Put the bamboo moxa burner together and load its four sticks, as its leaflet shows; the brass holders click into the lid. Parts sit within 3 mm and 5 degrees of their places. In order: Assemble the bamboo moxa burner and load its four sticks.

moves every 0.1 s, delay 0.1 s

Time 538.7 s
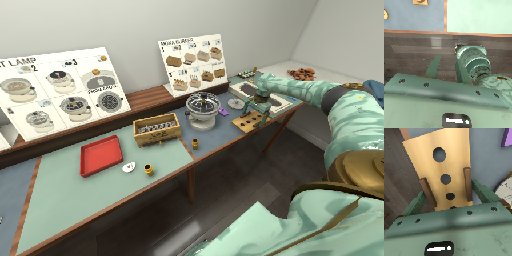C545 R584623389500600500447500585110e599547321 L383565242500600500594500535038e385503170 E468545

R500499500500500500460
R500500500500500500460
R500500500500500500460
R500500500500500500490
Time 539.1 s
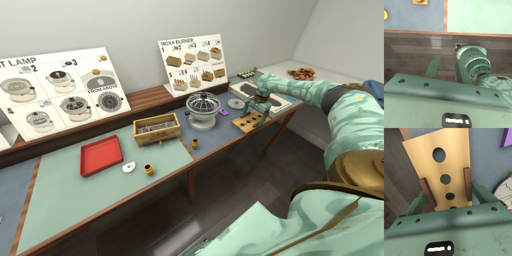C545 R584623389500600500447500585103e599547321 L383565242500600500594500535038e385503170 E468545

R500500500500500500490
R500500499500500500490
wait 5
R497488497
R492475492
R484466485500501500500
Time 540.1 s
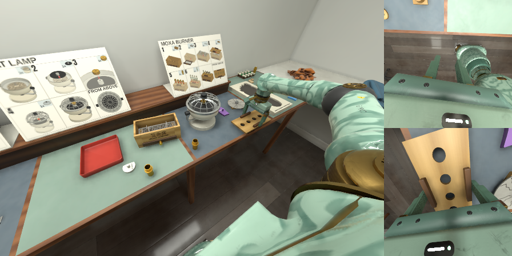C545 R584621388500600500447500585103e600546320 L383565242500600500594500535038e385503170 E468545

R476461478499502500500
R473459474499502500500
R472459474499502500500
R472459474499502500500
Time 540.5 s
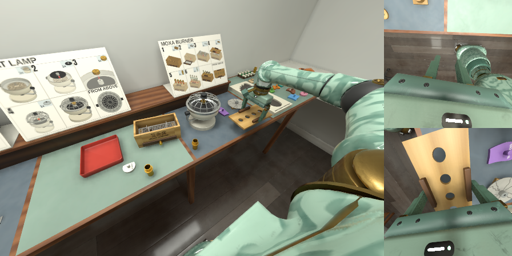C545 R575605380501600500449500586103e606542315 L383565242500600500594500535038e385503170 E468545

R472460475499502501500
R471459474500502501500
R470460474500502500500
R467463474499502500500
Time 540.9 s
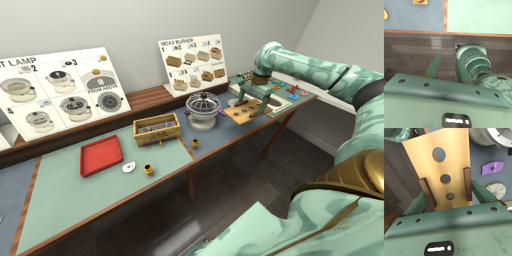C545 R562588369500600501452499588103e609539313 L383565242500600500594501535038e385503170 E468545

R463467474499502500500
R459473474499502500500e485487513 Le500500501
R456478475499502500500e481485516
R453484476500502500500e477486518
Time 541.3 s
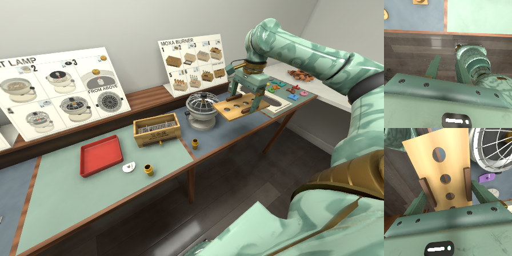C545 R546574358501600500455500589103e604535317 L383565242500600500594501535038e385503170 E468545

R451490478500502501500
R449496480
R449501481499502500500
R448505483500502500500
